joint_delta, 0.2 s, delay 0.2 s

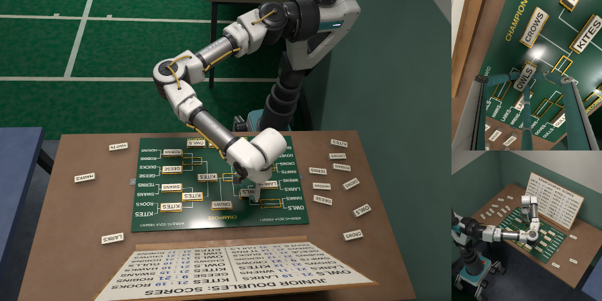R joints 78 70 -69 101 -96 94 39, 512 -359 847, 1 0 -100, -98 17 -1, 27, tips 0 -23 200, 16 10 199, -15 9 199. Torso joints 271. Base. Camera 825 -595 1743, -47 18 -87, 24 97 8

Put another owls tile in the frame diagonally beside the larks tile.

R494504500503500490500485t500511497i498493499m504493498 B500500500
